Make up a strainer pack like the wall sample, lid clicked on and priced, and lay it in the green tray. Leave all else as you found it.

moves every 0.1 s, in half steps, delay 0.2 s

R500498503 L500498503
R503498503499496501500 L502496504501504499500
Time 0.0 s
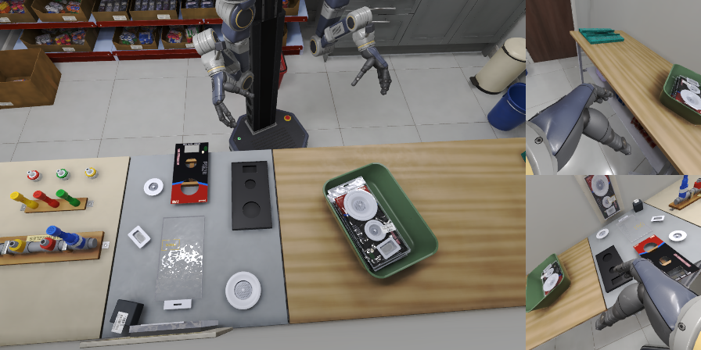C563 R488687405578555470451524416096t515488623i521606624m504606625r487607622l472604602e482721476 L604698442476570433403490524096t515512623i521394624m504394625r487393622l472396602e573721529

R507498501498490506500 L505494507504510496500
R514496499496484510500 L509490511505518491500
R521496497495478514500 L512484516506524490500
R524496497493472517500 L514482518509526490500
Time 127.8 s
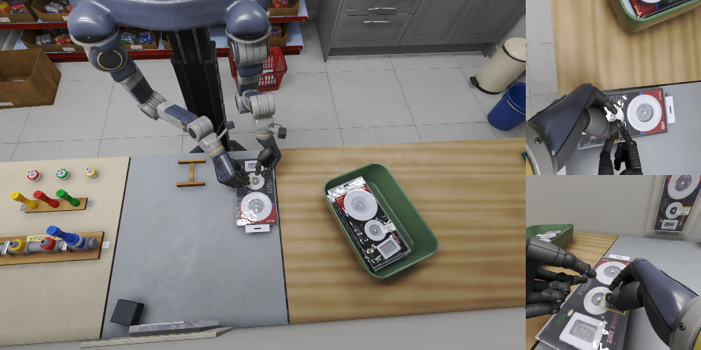C563 R492727359565575490506483402000t515536625i516557625m506544574r490540566l478539559e399720437 L504718362457565437428433482004t515467624i515440626m506456574r490459566l479461559e490720444

R499510501
R499508501
R499510501
R499510501
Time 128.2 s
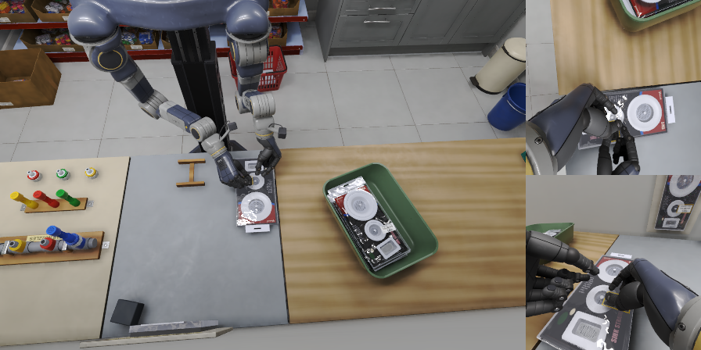C563 R493728360565575490505483402000t516537625i516557625m506544574r490540566l478539559e400719438 L504718362457565437428433482004t515467624i515440626m506456574r490459566l479461559e490720444

R500512500
R500510500t496498500
hold
R499504499t494496500
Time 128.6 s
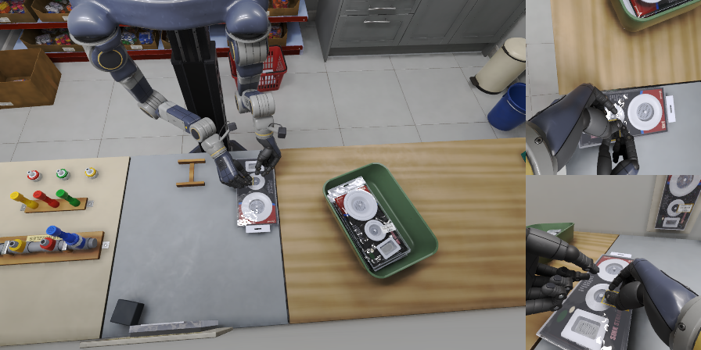C563 R493729360566575490505482402000t518539624i516557625m506544574r490540566l478539559e399719437 L504718362457564437428433482004t515467624i515440626m506456574r490459566l479461559e490720444

R499500499e501502496
R499496499t493495501
R497490500t494496501
R496484502t494496501
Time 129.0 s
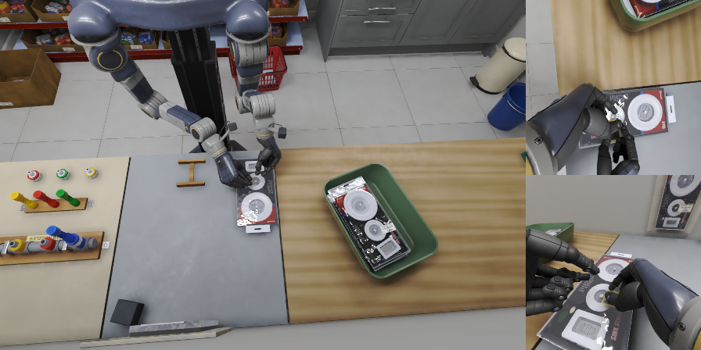C563 R493729360565575490505483402000t517538623i516557625m506544574r490540566l478539559e399720437 L504718362456565437428433482004t515467624i515440626m506456574r490459566l479461559e490720444

R496478502
R496484502t502501500
Rt504502500
R499498501t504503500
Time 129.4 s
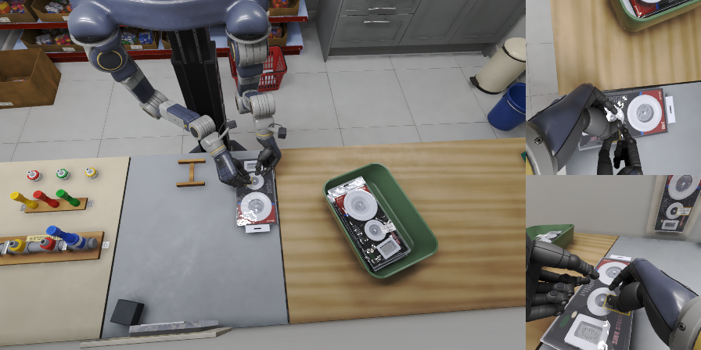C563 R493725359565575490505483402001t510534625i516557625m506544574r490540566l478539559e401719438 L504718362457565437428433482004t515467624i515440626m506456574r490459566l479461559e491720444

hold
Rt501501500
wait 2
R479490500
R460480497
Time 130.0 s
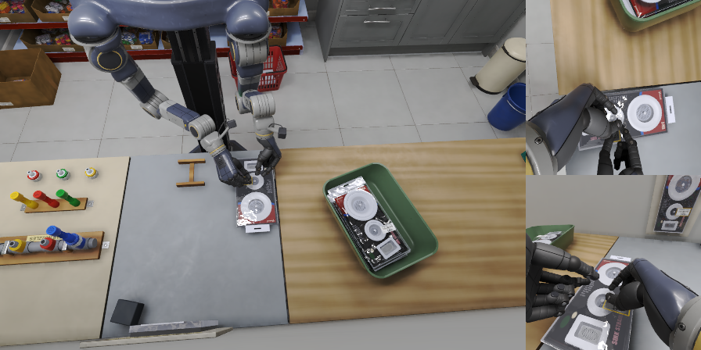C563 R493725359565575490505483402000t515537625i516557625m506544574r490540566l478539559e401719438 L504718362456565437428433482004t515467624i515440626m506456574r490459566l479461559e491720444

R447476493
R444478493500500503500t500495500i499505500
R443484489502500504500t500487500i499513500
R443490489502500504500t500479500i499520500 L499498501500502500500t500503500i500497499
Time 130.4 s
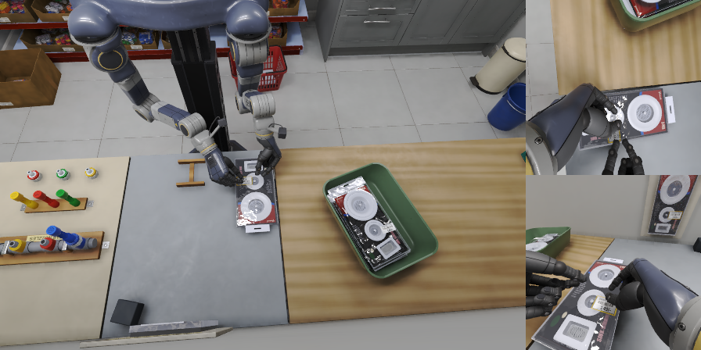C563 R484721358565575490505483402000t515537625i516557625m506544574r490540566l478539559e394720435 L504718362456565437428433482004t515467624i515440626m506456574r490459566l479461559e491720444

R433494486502502507500t500482500i499518500 L489500498500508497500t500511500i499488499
R422496482503502511500i500511500e434494463 L477500493498514493500t500518500i499481500
R412498478505500512500i500504500e430488470 L465500488497522489500
R404498476505500512500e422482471 L458498487496526486500i500492500
